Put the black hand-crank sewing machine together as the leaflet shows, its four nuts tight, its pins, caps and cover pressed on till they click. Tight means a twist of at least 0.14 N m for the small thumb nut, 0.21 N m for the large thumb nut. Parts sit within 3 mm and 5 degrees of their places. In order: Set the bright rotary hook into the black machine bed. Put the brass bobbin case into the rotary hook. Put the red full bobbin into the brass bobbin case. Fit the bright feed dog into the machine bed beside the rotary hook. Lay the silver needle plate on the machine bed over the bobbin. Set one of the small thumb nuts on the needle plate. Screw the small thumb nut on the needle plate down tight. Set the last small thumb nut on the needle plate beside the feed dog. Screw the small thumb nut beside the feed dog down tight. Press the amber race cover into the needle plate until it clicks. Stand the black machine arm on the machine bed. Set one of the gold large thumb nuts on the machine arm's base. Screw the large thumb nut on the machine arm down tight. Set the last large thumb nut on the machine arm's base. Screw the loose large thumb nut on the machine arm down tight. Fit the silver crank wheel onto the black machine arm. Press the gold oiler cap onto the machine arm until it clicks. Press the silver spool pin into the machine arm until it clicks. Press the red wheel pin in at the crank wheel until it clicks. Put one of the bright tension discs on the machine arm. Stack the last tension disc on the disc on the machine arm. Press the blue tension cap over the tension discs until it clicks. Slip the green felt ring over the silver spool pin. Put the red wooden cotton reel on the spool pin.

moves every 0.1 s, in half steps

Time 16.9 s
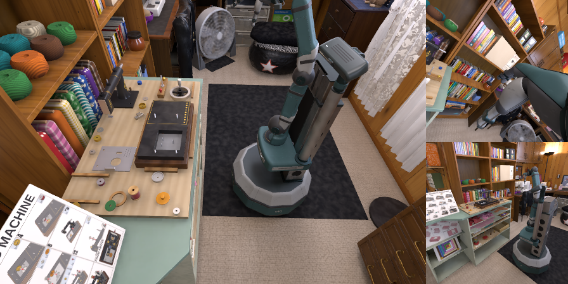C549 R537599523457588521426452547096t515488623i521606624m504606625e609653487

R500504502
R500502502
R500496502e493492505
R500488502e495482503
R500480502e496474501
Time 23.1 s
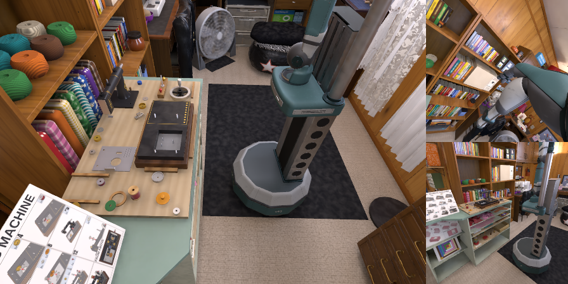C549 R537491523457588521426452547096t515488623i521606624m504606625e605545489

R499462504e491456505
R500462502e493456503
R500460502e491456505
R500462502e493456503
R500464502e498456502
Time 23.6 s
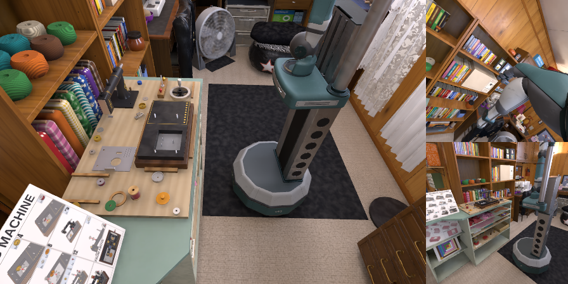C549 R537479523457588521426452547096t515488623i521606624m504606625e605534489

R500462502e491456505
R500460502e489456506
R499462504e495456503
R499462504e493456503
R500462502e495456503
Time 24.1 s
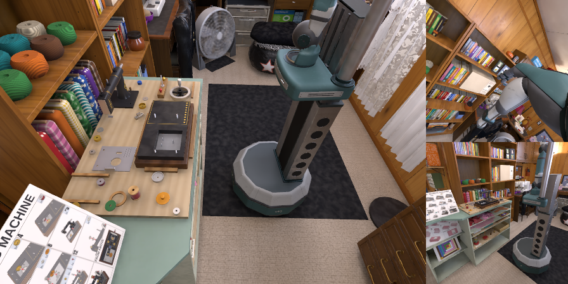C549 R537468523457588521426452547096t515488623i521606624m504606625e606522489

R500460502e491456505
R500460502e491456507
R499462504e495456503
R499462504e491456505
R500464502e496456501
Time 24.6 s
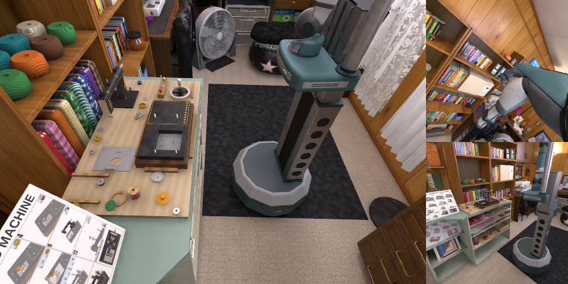C549 R537456523457588521426452547096t515488623i521606624m504606625e606511489

R500462502e491458505
R500462502e493458503
R500462502e493456503
R499462504e493456503
R499462504e495456503
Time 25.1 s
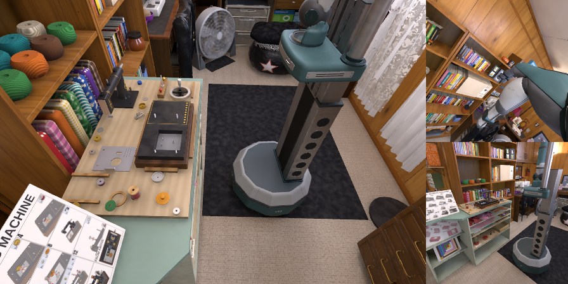C549 R537445523457588521426452547096t515488623i521606624m504606625e606500489

R500462502e493456503
R500462502e496456501
R500468502e509458495
R500476502e518462491
R502484502e509472495
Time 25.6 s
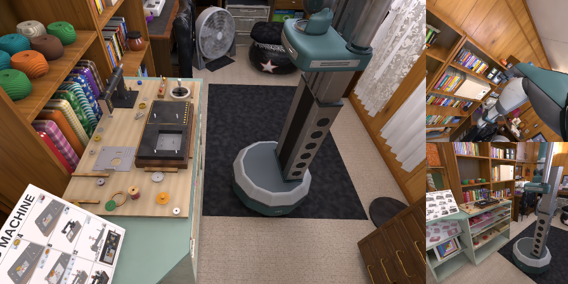C549 R537436523457588521426452547096t515488623i521606624m504606625e609489487

R502492502e498486502
Re491494505
hold
hold
R499502504
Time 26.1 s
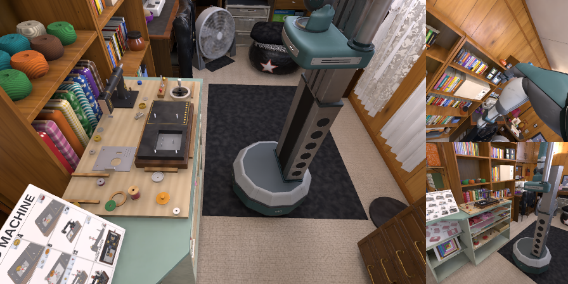C549 R537434523457588521426452547096t515488623i521606624m504606625e609487487

hold
E500504
E498524
E496553
E495579
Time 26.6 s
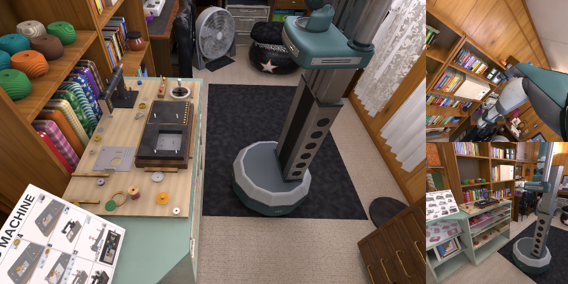C549 R537434523457588521426452547096t515488623i521606624m504606625e609487487

E495586
E496569
hold
hold
hold
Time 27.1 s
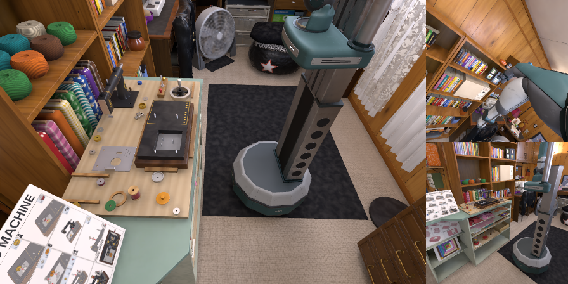C549 R537434523457588521426452547096t515488623i521606624m504606625e609487487

hold
hold
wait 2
R490512517498502498500
R478520534498506498500
R464530550498508498500
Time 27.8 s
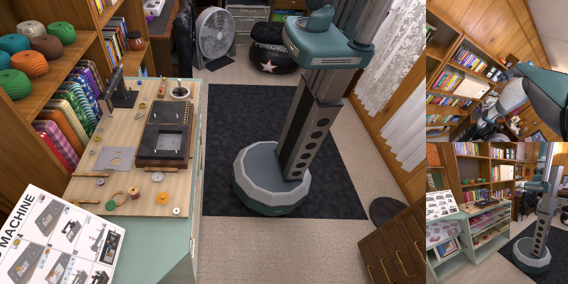C549 R534436526458588522426453549096t515488623i521606624m504606625e608487487

R458538563499510496500
R456548575497512494500
R457554585497514494500
R459560590497514496500
R465564590497514496500
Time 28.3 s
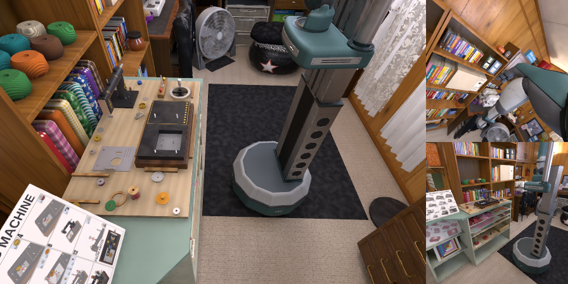C549 R523449546466591523430459559096t515488623i521606624m504606625e605487488

R473568591497514494500
R478570592497514494500
R484572593497514496500
R491576592497514496500
R497578588497514496500
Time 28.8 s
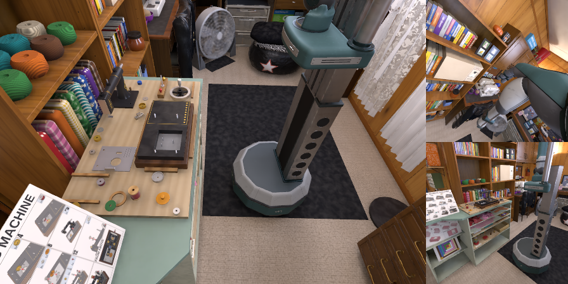C549 R518467569473594523436465569096t515488623i521606624m504606625e602487491

R504578585497514496500
R510580584497514496500
R514584582497514496500
R518586579497514496500
R523586575497514496500
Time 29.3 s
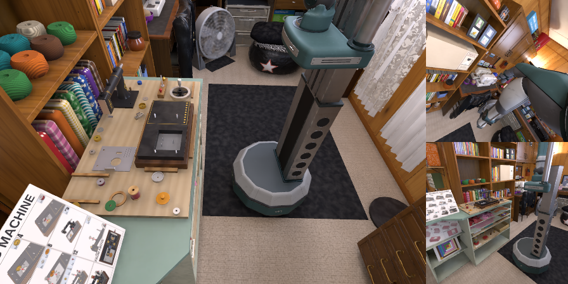C549 R521488589480595523444470577096t515488623i521606624m504606625e599487493

R527588572497514496500
R532588566495514495500
R538588563495514495500
R543590560497512496500
R545592556497512496500
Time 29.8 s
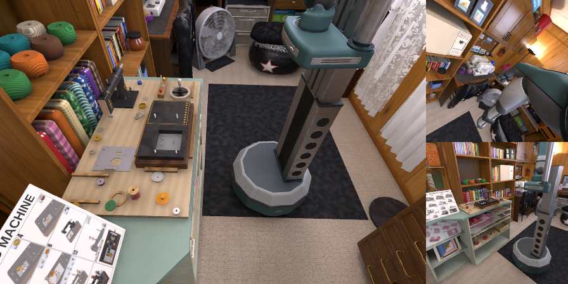C549 R529511605486597520453476585096t515488623i521606624m504606625e598487497

R548592550495514495500
R553592547495514495500
R555594543495514495500
R558592537494514497500
R561592530494514497500
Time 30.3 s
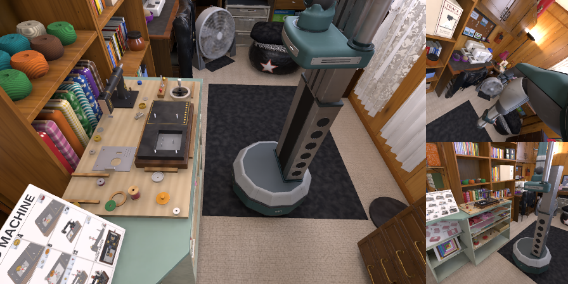C549 R543535616491598516463482591096t515488623i521606624m504606625e597487501

R564592524495512495500
R566594520495512495500
R568592517494514497500
R569592511494514497500
R570592505494514497500
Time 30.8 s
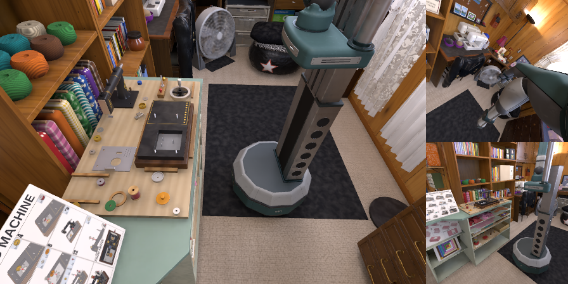C549 R559559620496599511474488596096t515488623i521606624m504606625e597488505

R571592499494514497500
R571590493494514497500
R572588487494514497500
R571588481494514497500
R572586475494514497500
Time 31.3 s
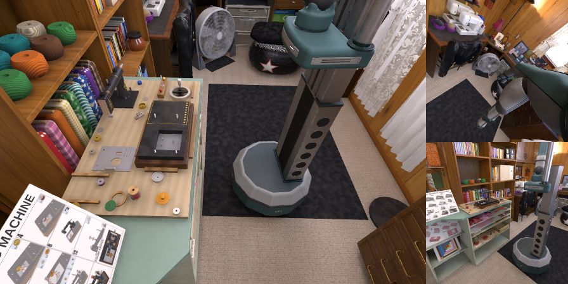C549 R577582617498600507486493599096t515488623i521606624m504606625e598488509

R570584468492512497500
R567580464492512497500
R559570465494512499500
R550560468494512499500
R540548473496508500500
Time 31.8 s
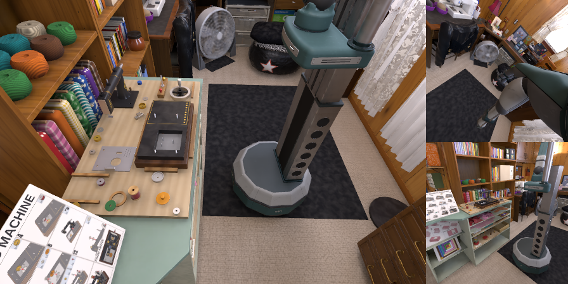C549 R592600608499600501497499600096t515488623i521606624m504606625e600489513

R531534478496506498500
R518518486
hold
hold
R500502500
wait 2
R500504500
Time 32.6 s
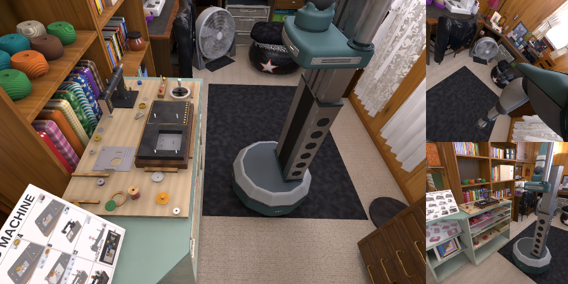C549 R595603605500600500498500600096t515488623i521606624m504606625e600490514

hold
hold
hold
B501500502
B502500506
B505500514
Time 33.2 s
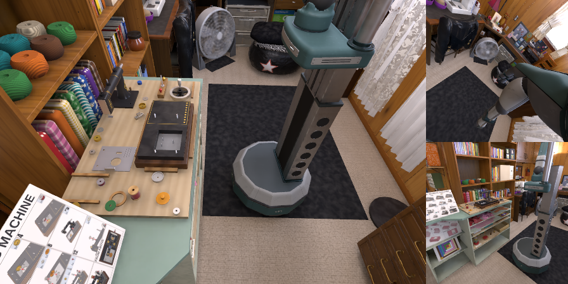C549 R593603605500600500497500600096t515488623i521606624m504606625e600490514

B507500522
R496502499 B510500529
B512500536
B515501543
B517501549
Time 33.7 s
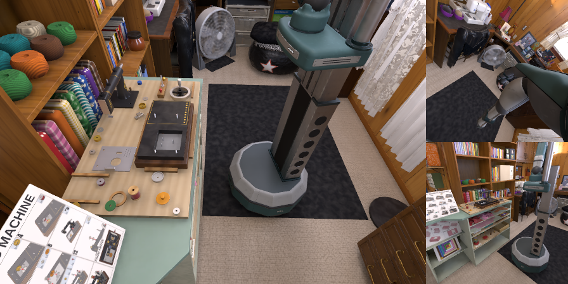C549 R576603602500600500486500599096t515488623i521606624m504606625e592490512

R498502500500500500500 B520501554
B521501560
R497502497 B523501567
B525502571
B527502575
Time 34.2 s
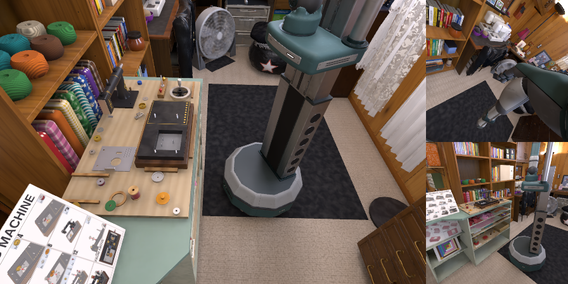C549 R537604586500600499462500592096t515488623i521606624m504606625e577490504

B527502578
B528502581
B530502584
B531503586
B530503588
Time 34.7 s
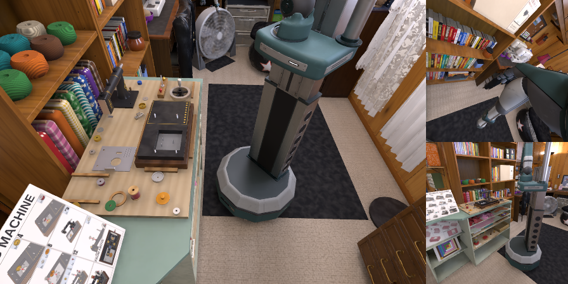C549 R497604555500600500436501577096t515488623i521606624m504606625e561490489

R499502496 B530503587
B531503586
B531503586
B530503584
B529503582
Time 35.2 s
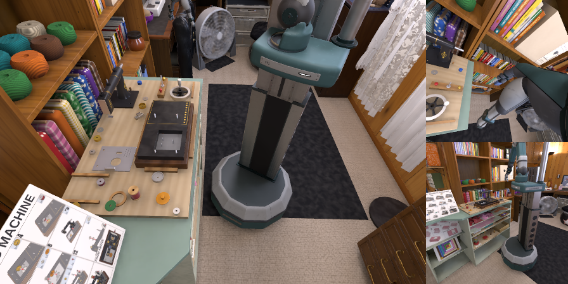C549 R468603510500600500415500553096t515488623i521606624m504606625e548490469

B528503579
B527502576
B526502572
B524502568
R506498507 B523502564
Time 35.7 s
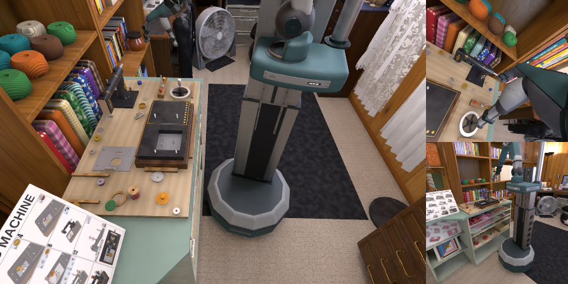C549 R454604464501600501404501529096t515488623i521606624m504606625e544490449

B521502559
B518502554
B515502547
B514502540
B512502534
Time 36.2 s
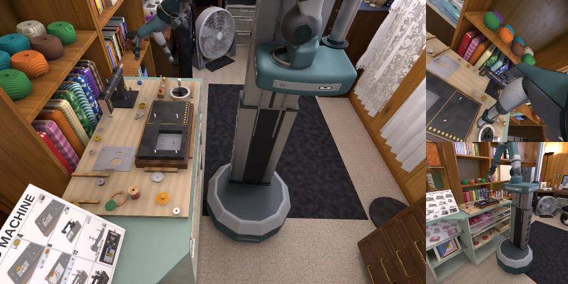C549 R453604436501600501401500511096t515488623i521606624m504606625e545489435

B510501527
R504502530 B507501520
B504501513
R499502524 B502501507
B509501503
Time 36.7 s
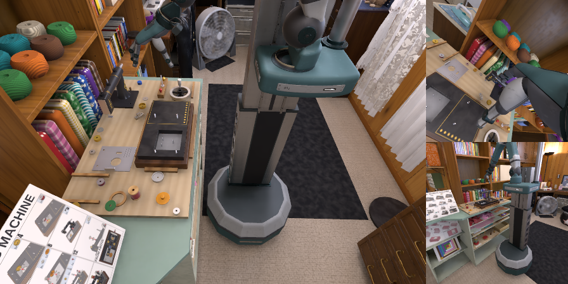C549 R453604428500600501400500506096t515488623i521606624m504606625e545489430

B524501502
B540501497
B550501492
B554500491
B550500491
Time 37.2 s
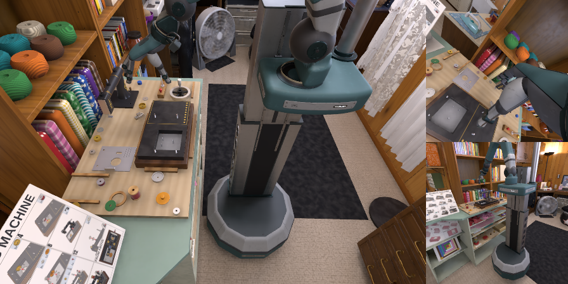C549 R453604405500600501400500504096t515488623i521606624m504606625e545489409

B539500490
B523500493
hold
hold
hold
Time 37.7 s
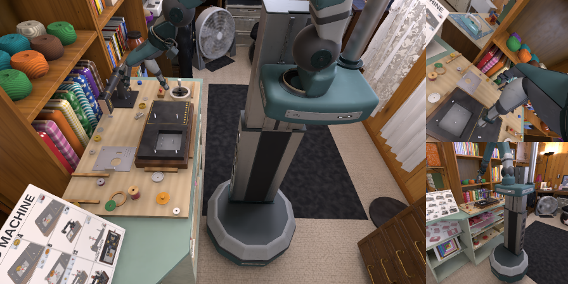C549 R453604398500600501400500507096t515488623i521606624m504606625e545489399

hold
hold
hold
hold
hold
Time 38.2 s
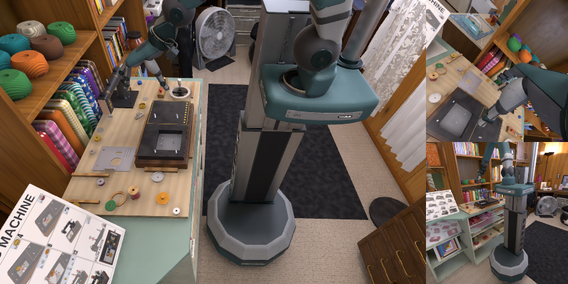C549 R453604397500600501400500506096t515488623i521606624m504606625e545489399

hold
hold
E495500
E479501
E452502
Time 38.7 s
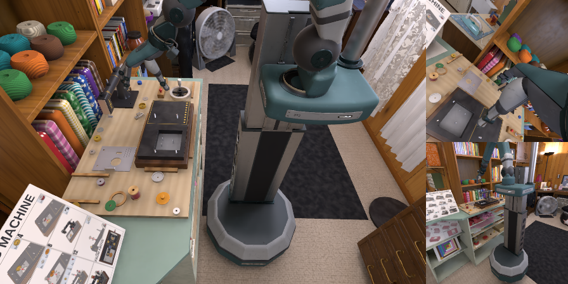C549 R453604397500600501400500506096t515488623i521606624m504606625e545489399

E421502
E391503
E366504
E347505
E336505
